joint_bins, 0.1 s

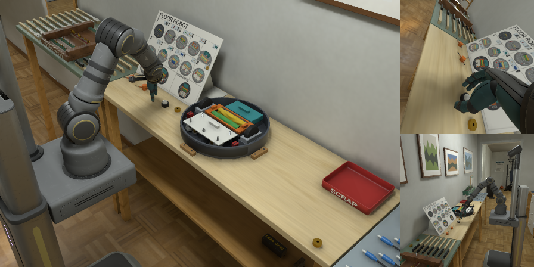R joints 10 27 34 114 23 12 -56, 463 220 71, 0 0 -100, 63 78 0, 35, tips 13 15 105, 20 63 106, 5 63 106. Torso joints 558. Base. Camera -317 -985 922, 52 62 -59, 76 -64 1

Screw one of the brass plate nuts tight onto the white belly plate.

128 128 128 128 128 128 128 112 128 128 128 128 128 128 128 128 128 128 128 128 128
